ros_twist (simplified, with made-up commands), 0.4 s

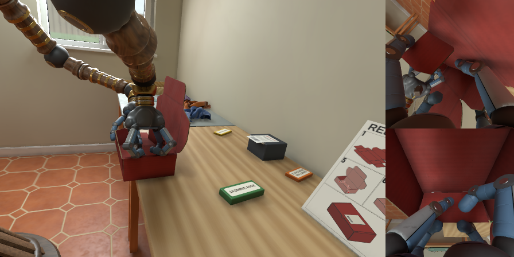R 602 -130 44, 2 -37 -93, 73 -63 26, 14, tips 0 1 178, 34 0 132, 0 34 132, -36 1 133. L 608 101 45, 3 -87 -50, 0 50 -87, 45, tips 0 30 186, 104 -2 178, 0 -34 132, -78 2 179. Base. Camera 494 -756 380, 35 88 -31, 94 -34 10

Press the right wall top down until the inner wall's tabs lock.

right_twist: {linear: {x: 0.002, y: -0.001, z: -0.022}, angular: {x: 0.00, y: 0.00, z: 0.00}}
right_gripper: {position: 0.010}
right_thumb: {thumb_x: 0.000, thumb_y: 0.003, thumb_z: -0.003}
right_index: {index_x: 0.000, index_y: 0.000, index_z: 0.000}
right_middle: {middle_x: 0.000, middle_y: 0.000, middle_z: 0.000}
right_ring: {ring_x: 0.002, ring_y: -0.002, ring_z: -0.004}
left_twist: {linear: {x: 0.000, y: -0.001, z: 0.000}, angular: {x: 0.00, y: 0.00, z: 0.00}}
left_gripper: {position: 0.053}
left_thumb: {thumb_x: 0.000, thumb_y: 0.000, thumb_z: 0.000}
left_index: {index_x: 0.010, index_y: 0.005, index_z: -0.001}
left_middle: {middle_x: 0.000, middle_y: 0.000, middle_z: 0.000}
left_ring: {ring_x: -0.042, ring_y: -0.014, ring_z: 0.001}
cmd_vel: {linear: {x: 0.000, y: 0.000}, angular: {z: 0.000}}
